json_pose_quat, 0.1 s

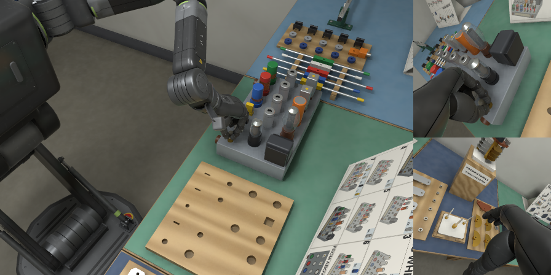R 444 -355 247, 0 0 -100, 98 -19 0, 96, tips 15 -12 123, 21 106 124, 4 106 125, -13 107 122, -28 104 102. L 484 297 71, 0 0 -100, -50 -87 0, 0, tips 12 -37 125, 23 -49 124, 7 -44 72, -10 -41 64, -22 -41 58. Base. Camera 774 -258 807, -35 53 -77, 84 54 -1
{"right": {"position": [0.444, -0.355, 0.247], "rotation": [0.002, -0.773, -0.634, -0.002], "gripper": 0.096, "thumb": [0.015, -0.012, 0.123], "index": [0.021, 0.106, 0.124], "middle": [0.004, 0.106, 0.125], "ring": [-0.013, 0.107, 0.122], "little": [-0.028, 0.104, 0.102]}, "left": {"position": [0.484, 0.297, 0.071], "rotation": [0.000, -0.966, 0.257, 0.001], "gripper": 0.000, "thumb": [0.012, -0.037, 0.125], "index": [0.023, -0.049, 0.124], "middle": [0.007, -0.044, 0.072], "ring": [-0.010, -0.041, 0.064], "little": [-0.022, -0.041, 0.058]}, "base": [0.000, 0.000, 0.000]}

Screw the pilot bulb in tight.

{"right": {"position": [0.444, -0.353, 0.247], "rotation": [0.001, -0.773, -0.635, -0.001]}, "left": {"position": [0.483, 0.301, 0.070], "rotation": [0.001, -0.967, 0.256, 0.002], "thumb": [0.002, -0.035, 0.124], "index": [0.028, -0.056, 0.125], "ring": [-0.010, -0.041, 0.063]}, "base": [0.000, 0.000, 0.001]}
